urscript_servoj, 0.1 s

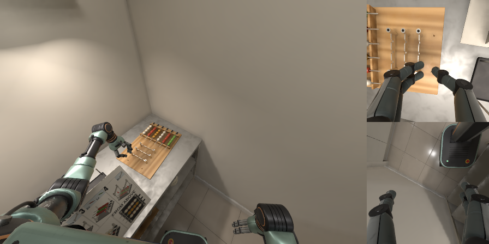R joints -34 6 136 -2 -103 -91, 224 -277 985, -3 -12 -99, -7 99 -12, 126, tips 0 -75 146, 12 74 147, -12 74 147. L joints 23 32 65 43 -93 -33, 512 434 974, 1 -25 -97, -93 34 -10, 15, tips 0 16 146, 12 -16 147, -12 -16 147. Torso joints 915. Base. Head 7 44. Camera 134 12 1680, 71 9 -70, 13 -99 0
servoj([-0.5985, 0.1096, 2.3722, -0.0264, -1.8062, -1.5808]) # right
rq_move(0) # right
set_thumb([0.000, -0.075, 0.146]) # right
set_index([0.012, 0.074, 0.147]) # right
set_middle([-0.012, 0.074, 0.147]) # right
servoj([0.3946, 0.5530, 1.1289, 0.7543, -1.6239, -0.5816]) # left
rq_move(225) # left
set_thumb([0.000, 0.016, 0.146]) # left
set_index([0.012, -0.016, 0.147]) # left
set_middle([-0.012, -0.016, 0.147]) # left
set_torso([0.915])
set_base([0.000, 0.000, 0.0000])
set_head([0.1309, 0.7722])

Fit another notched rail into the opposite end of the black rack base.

servoj([-0.6000, 0.1089, 2.3734, -0.0266, -1.8057, -1.5810]) # right
servoj([0.4922, 0.4527, 0.9788, 0.6282, -1.5555, -0.6010]) # left
